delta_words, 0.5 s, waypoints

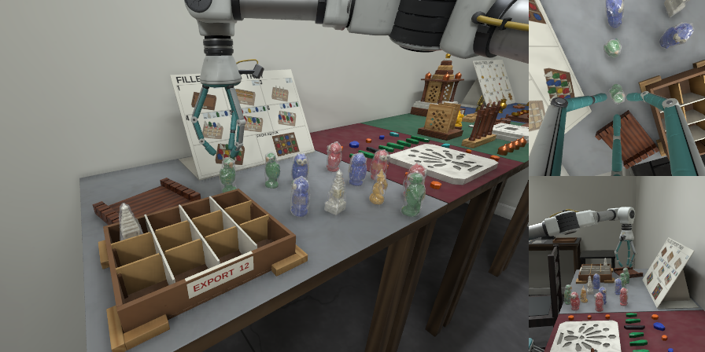R -92 207 609, 0 100 0, -30 0 -96, 45, tips 0 -29 200, 25 14 200, -25 14 200. Base. Camera 320, 0 41 91, 100 1 0

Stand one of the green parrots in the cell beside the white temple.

R right 2 down 46 ccw 1 open 8t500496500i504502500m497502500 B500500500
